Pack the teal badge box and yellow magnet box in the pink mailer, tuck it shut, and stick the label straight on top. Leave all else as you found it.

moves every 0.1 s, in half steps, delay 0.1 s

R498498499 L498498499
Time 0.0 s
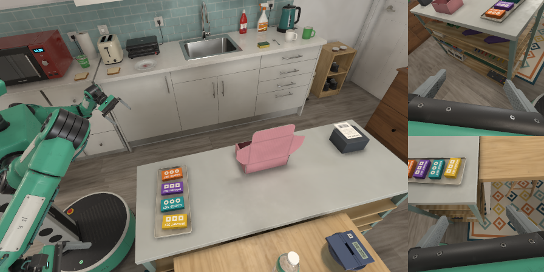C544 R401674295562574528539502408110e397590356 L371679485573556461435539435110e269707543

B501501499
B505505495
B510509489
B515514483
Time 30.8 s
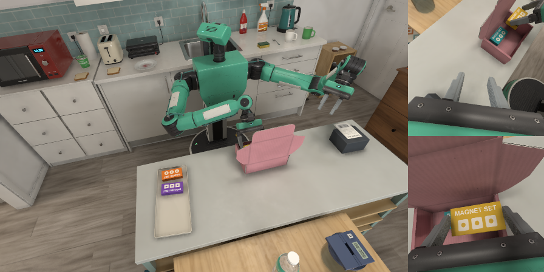C544 R545684413514577438402500479098e449669451 L629655439454579459433500574044e663676529

R568520496
R574538495
R553550496
R526562495
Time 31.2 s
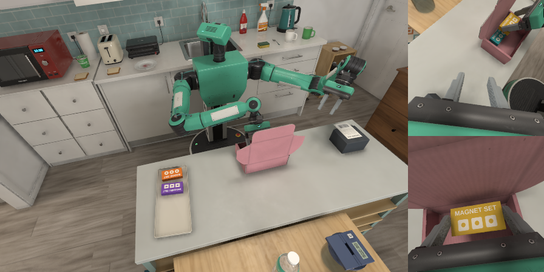C544 R556689412513577438402499479098e460670451 L629656439454579459433500574044e663676529

R505564495
R498544499
R498520501500500500513
R499504502
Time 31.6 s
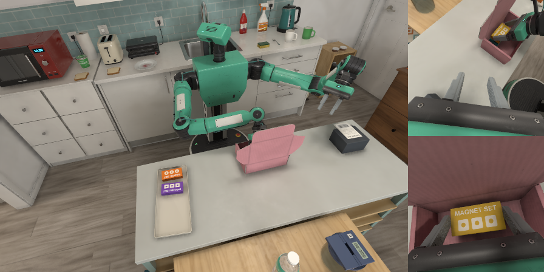C544 R559701410513577438402500479098e462677452 L628655439454579459433500574044e663676529

hold
hold
hold
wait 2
R496452505
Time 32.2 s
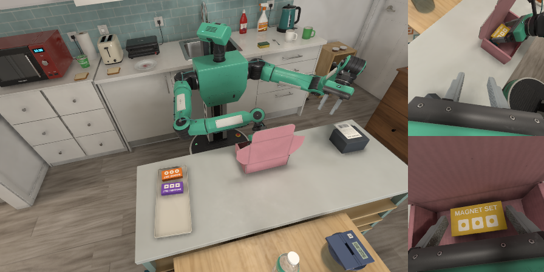C544 R559702411513577438402500479110e462677452 L629655439454579459433500574044e663676529

R492410508500498500500
R480398513500494500500
R463416515502486501500
R442438513503476503500
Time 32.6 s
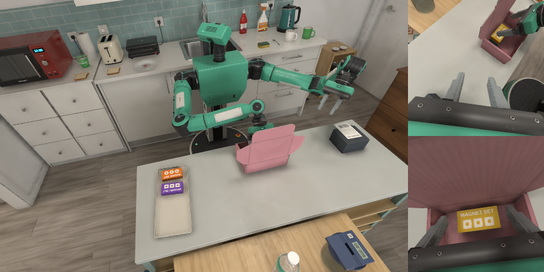C544 R558688412515577438403500477110e461670451 L629655440454579459433500574044e663676529

R425458515503468505500
R417470516505464505500
R414472518505464505500
R414472518505464505500
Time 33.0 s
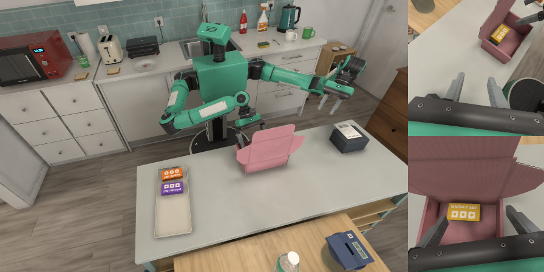C544 R544678415525579444410498456110e444667452 L629655439454579459433500574044e663676529

R414472518503464505500
R414472518503462505500
R414472518504462507500
R417472516504464507500
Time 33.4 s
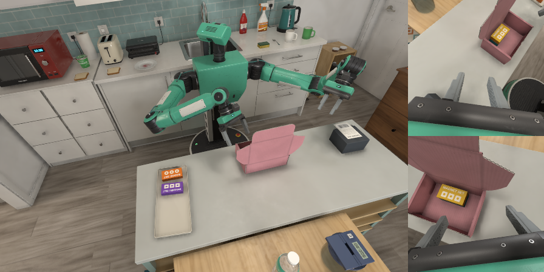C544 R526672419536581454426496433110e424667456 L629655439454579459433500574044e663676529

R421472516505464505500
R431474508505464505500
R445476497505464505460
R466480487505464505460
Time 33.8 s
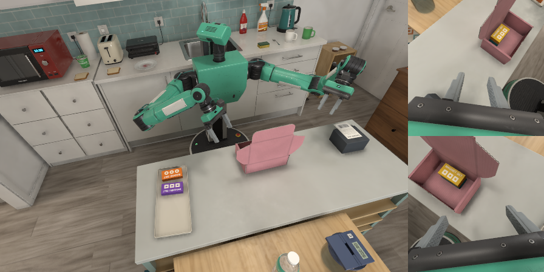C544 R509666422543584468447495416110e410667462 L628655439454579459433500574044e663676529

R481484478503464505460 L495500496500502500500
R498486470503464505460 L474504474504514495500
R511488461502464507475 L449510451505526489500e463472438
R522492450502464507500 L434512438506534487500e455456430
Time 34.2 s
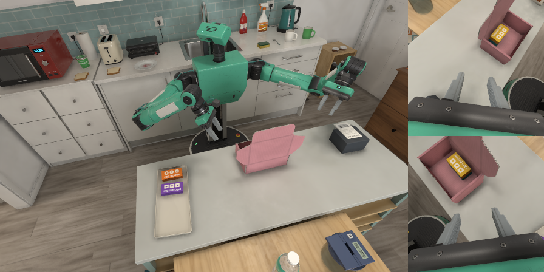C544 R505662418547587482472496404048e410666462 L627656437454580462436500577044e661676526

R534494445503464505500 L434512438506534487500e451450430
R541492443503464505500 L438510439506534487500
R543492441502464507500 L438510439506534485500
R544494438502464507500 L438512439506534485500e422442429
